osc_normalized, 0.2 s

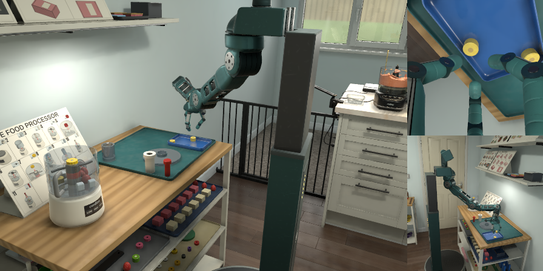R 449 -414 93, 10 -11 -99, 89 46 4, 40, tips 0 -28 152, 25 14 152, -24 14 153. Base. Camera -258 1192 699, 35 -87 -35, -93 -38 2

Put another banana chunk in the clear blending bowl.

[-0.017, -0.009, -0.074, 0.005, -0.002, -0.020, 0.46, 0.000, 0.000, 0.000, 0.000, 0.000, 0.000, 0.000, 0.000, 0.000, 0.000, 0.000, 0.000]
